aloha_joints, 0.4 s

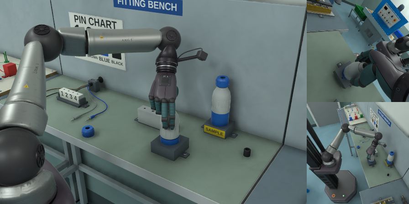R joints -55 67 -81 79 32 100 112, 502 46 110, 1 -1 -100, -71 -70 0, 55, tips 14 7 124, 24 77 125, 7 77 126, -10 43 56, -22 42 51. Torso joints 591. Base. Camera -33 -617 604, 52 72 -45, 80 -60 -3
[-0.963, 1.170, -1.413, 1.386, 0.551, 1.749, 1.960, 0.57, 0.014, 0.007, 0.124, 0.024, 0.077, 0.125, 0.007, 0.077, 0.126, -0.010, 0.043, 0.056, -0.022, 0.042, 0.051, 0.591, 0.000, 0.000, 0.000]

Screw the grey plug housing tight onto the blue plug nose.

[-0.926, 1.176, -1.405, 1.352, 0.574, 1.812, 2.025, 0.73, 0.015, 0.004, 0.124, 0.024, 0.088, 0.125, 0.007, 0.089, 0.126, -0.010, 0.041, 0.061, -0.022, 0.040, 0.055, 0.591, 0.000, 0.000, 0.000]
